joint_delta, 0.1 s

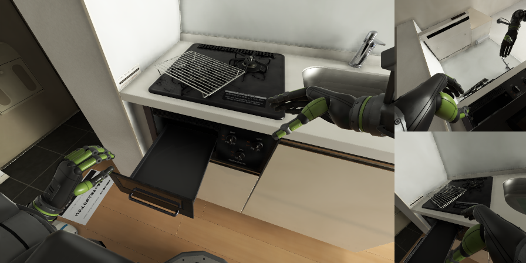R joints 57 41 -33 125 -110 74 -101, 435 -43 318, -9 76 -64, 99 11 -1, 96, tips 15 -12 123, 21 106 124, 4 106 125, -13 107 122, -28 104 102. L joints -29 108 -63 132 72 103 -28, 260 334 188, 89 -29 -35, -33 11 -94, 30, tips 15 -24 124, 21 -69 125, 5 -69 125, -13 -70 121, -27 -72 109. Torso joints 248. Camera 96 28 575, 66 23 -72, 33 -94 0

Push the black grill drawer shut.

L458446438507462505426501t500500500r500500500l500500500
